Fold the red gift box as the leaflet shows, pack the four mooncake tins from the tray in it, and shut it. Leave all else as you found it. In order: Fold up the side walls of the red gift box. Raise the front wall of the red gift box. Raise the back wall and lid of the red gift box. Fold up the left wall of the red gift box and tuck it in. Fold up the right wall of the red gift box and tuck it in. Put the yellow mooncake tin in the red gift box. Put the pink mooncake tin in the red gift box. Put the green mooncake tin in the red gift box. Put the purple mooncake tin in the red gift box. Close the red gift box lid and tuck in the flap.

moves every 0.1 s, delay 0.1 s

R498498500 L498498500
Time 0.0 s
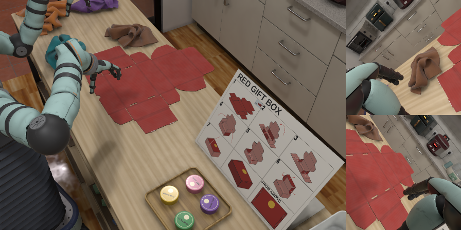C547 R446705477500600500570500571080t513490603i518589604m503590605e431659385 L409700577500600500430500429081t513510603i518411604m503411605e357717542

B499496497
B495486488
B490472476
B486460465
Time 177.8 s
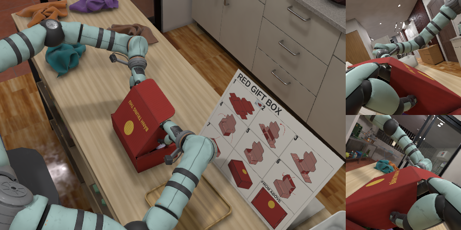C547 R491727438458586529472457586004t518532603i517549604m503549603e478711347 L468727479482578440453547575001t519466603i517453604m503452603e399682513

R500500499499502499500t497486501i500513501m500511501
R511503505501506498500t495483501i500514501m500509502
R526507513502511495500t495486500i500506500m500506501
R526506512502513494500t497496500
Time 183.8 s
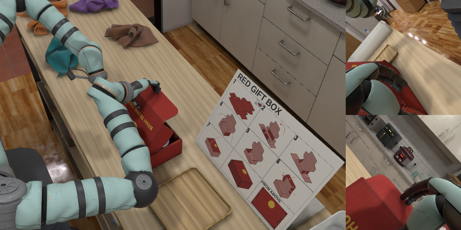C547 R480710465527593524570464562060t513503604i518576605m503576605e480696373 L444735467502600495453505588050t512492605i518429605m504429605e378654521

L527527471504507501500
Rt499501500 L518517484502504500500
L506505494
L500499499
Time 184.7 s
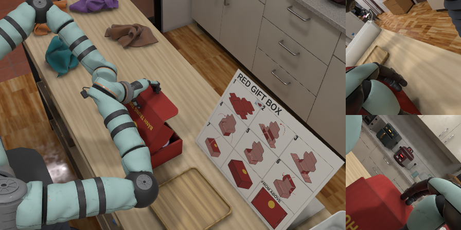C547 R480710465527593524570464562060t512503604i518576605m503576605e480696373 L453744457501600500461500592053t513493605i518428605m504428605e396659512

hold
hold
hold
R501502501495498506500
R502505502489496511500
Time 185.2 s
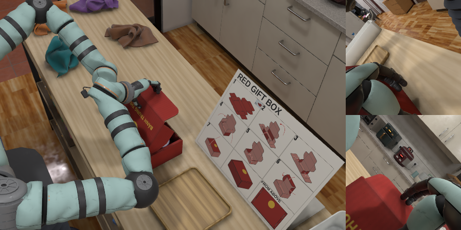C547 R481710465527593524570464562060t513503604i518576605m503576605e480696373 L453744457501600500461500592053t513493605i518428605m504428605e396659513

R502508502487496513500
R502510502487496513500
R500513500490498511500
R497515499492499508500
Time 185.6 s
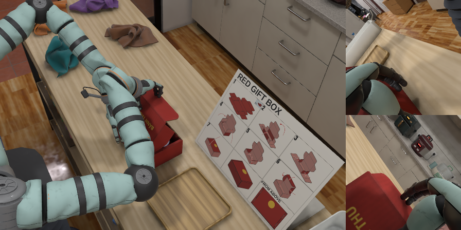C547 R481714466508599507570489570060t512503604i518576605m503576605e479693376 L453744457501600500461500592053t513493605i518428605m504428605e396659513

R497516498493500506500
R498516499493500506500
R501516501492499508500i500498501
R504516504490499510500i500497501
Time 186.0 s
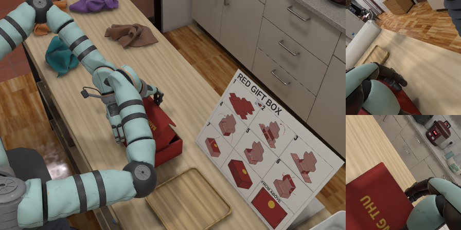C547 R480721465497600496570505571061t512503604i518578605m503576605e478694379 L453744457501600500461500592053t513493605i518428605m504428605e396659513

R506516505489500510500t501500500
R506515504490500509500t501498500m500501500
R506513504494500506500
R507512504499500501500t501496500i501499500m500503500
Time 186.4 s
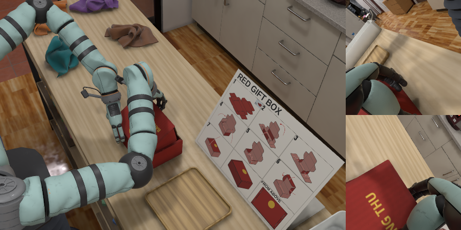C547 R483729467482596481568526569061t512503604i517578605m503576605e475693386 L453744457501600500461500592053t513493605i518428605m504428605e396659513

R507508504504501496500t501497500i501501500m500503500
R508507504508502492500t500500501i501503500m500503500
R508507503511501488500i500505500m500503500
R507509502513501486500t500507502
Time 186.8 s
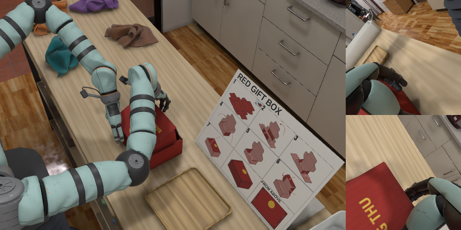C547 R486731469484597484569522569076t513490603i518578606m503579605e474695387 L453744457501600500461500592053t513493605i518428605m504428605e396659513

R505515501513501488500t499513503
R504521500511500490500t499519505
R504522499507500492500t499524506
Rt499530507
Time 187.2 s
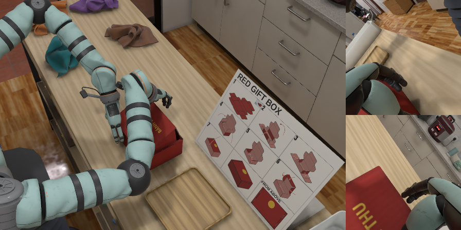C547 R487730471497600498571504570080t513478599i518582606m503581605e476698382 L452744457501600500461500592053t512493605i518428605m504428605e396660513

Rt499534507
Rt499538506
Rt499541505
R508514499506498493500t499538507i500503500m500504500 L501495501499498500500t500505500i500495500m500496500
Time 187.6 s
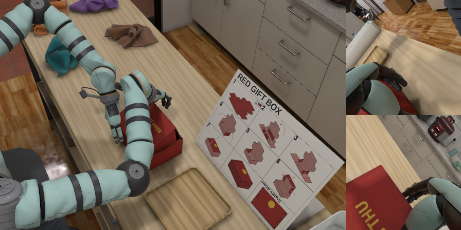C547 R486730471496600497571505570080t513479599i518582606m503581605e476698382 L452744457501600500461500592053t512493605i518428605m504428605e396660513

R509496496506491493500t499538506 L498482501497492499500i500494500m500495500
R512481489507485493500t498535505i500505499m500506500 L495471502495488499500i500496500m500496500
R511471476507482494500t498524502 L492467505495486498500t500507500i500493500m500493500
R508467461506483495500t498508501i500501500m500504500 L487465507496486498500t500505500i500496500m500496500
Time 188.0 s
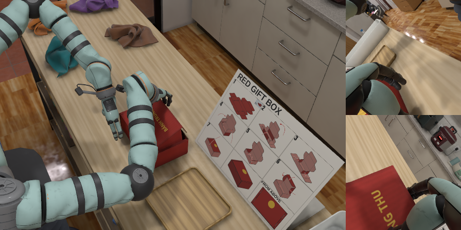C547 R489727469499600500562501579065t513508606i518587605m503585605e478697377 L451737457502600496452504588061t512497605i518423606m504424605e391654514

R506472451505486496500t499490500 L482465513496487498500t500508500i500492500m500492500
R508479447505489497500t500493498i499482502m500485500 L480470522495488500500t500503500i500497500m500496500
R512486448504492498500t501487498i499484502m500490500 L481476530495490501500t500506499i500494499m500493500
R515492449503494499500t501479497i500497501m500503500 L482481535496491502500i500497499
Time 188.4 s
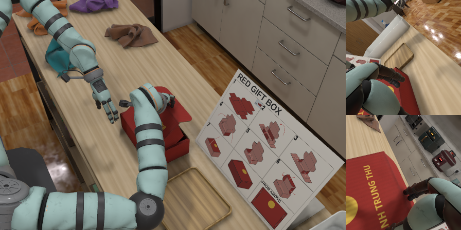C547 R493715450504600508544491590063t512510607i518587605m503586606e483695355 L445723464506599490435512575077t512505605i518415606m504416605e375644518

R516495448503495499500i500510499 L483484537496492503500t500505499i500496499m500495500
R512496455503497499500i500511499 L485487531496494502500i500498499
R505497475i500507498 L491492516
R501498492
